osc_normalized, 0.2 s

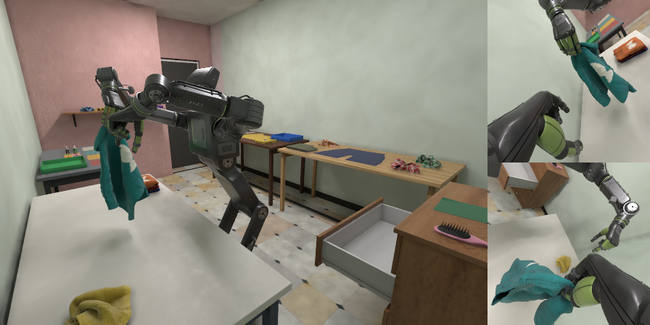R 498 51 1260, 33 -2 -94, -29 95 -13, 0, tips 15 38 125, 22 52 126, 2 50 125, -12 47 121, -28 49 110. L 507 325 1227, 23 -14 -96, -43 87 -23, 39, tips 15 -10 124, 15 -84 126, 6 -44 74, -10 -40 66, -22 -39 60. Base. Camera 642 1142 1370, -57 -78 -27, -81 59 -2

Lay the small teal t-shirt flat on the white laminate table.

[0.005, -0.033, 0.000, 0.042, 0.014, -0.171, 1.00, 0.000, 0.000, 0.000, 0.000, 0.000, 0.000, 0.000, 0.000, 0.000, 0.000, 0.000, 0.000, 0.000, 0.000, 0.000, -0.010, -0.034, 0.005, -0.031, 0.014, 0.083, 0.18, 0.000, 0.000, 0.000, 0.000, 0.000, 0.000, 0.000, 0.000, 0.000, 0.000, 0.000, 0.000, 0.000, 0.000, 0.000, 0.000, 0.000, 0.000]
